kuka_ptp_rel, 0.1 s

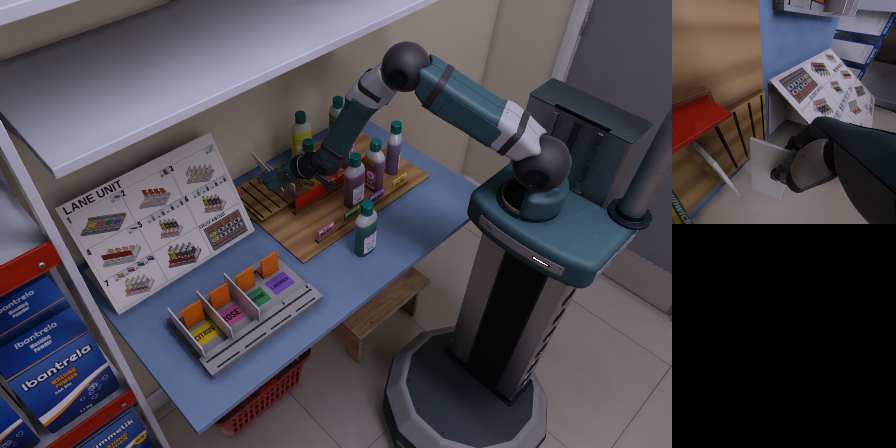R joints 67 59 98 -35 -84, 291 -638 977, -30 -83 -46, 95 -21 -24, 0, tips 15 40 124, 21 52 125, 7 54 124. Torso joints 796. Base. Camera 978 348 2022, -48 -50 -72, -73 69 1

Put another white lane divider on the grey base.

PTP_REL {A1 -1.25, A2 -2.34, A3 3.29, A4 -1.00, A5 1.39}
